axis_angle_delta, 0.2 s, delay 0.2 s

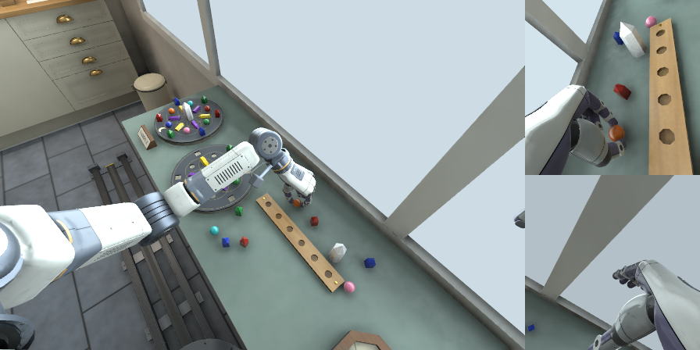R 641 -63 395, 0 0 -100, 100 0 0, 96, tips 15 -12 123, 21 106 124, 4 106 125, -13 107 122, -28 104 102. L 574 245 22, 3 -4 -100, -50 86 -5, 11, tips 15 -27 124, 15 -62 125, 6 -44 71, -10 -40 63, -21 -40 56. Camera 276 11 632, 35 49 -79, 81 -59 -1

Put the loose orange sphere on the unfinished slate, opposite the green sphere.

right position: 0.0 0.0 0.0
left position: -3.8 6.2 3.7; gripper: 0.0; thumb: 0.1 -1.1 -0.3; index: 0.1 1.0 -0.3; middle: 0.0 0.0 -0.4; ring: 0.0 0.0 -0.4; little: 0.0 -0.1 -0.2
